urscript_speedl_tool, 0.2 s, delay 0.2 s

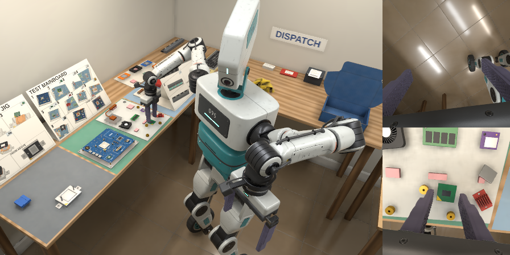R -170 1103 1398, 0 100 0, 51 0 86, 47. L 181 731 471, 0 100 0, -54 0 84, 128. Base. Camera 1146, 3 64 77, 100 -5 0

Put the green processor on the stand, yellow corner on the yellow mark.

speedl(in_tool([0.000, 0.002, 0.054, 0.04, -0.02, 0.00]), a=5) # right
rq_move(162) # right
speedl(in_tool([0.000, 0.000, 0.000, 0.00, 0.00, 0.00]), a=5) # left
rq_move(0) # left
set_base([0.000, 0.000, 0.00])
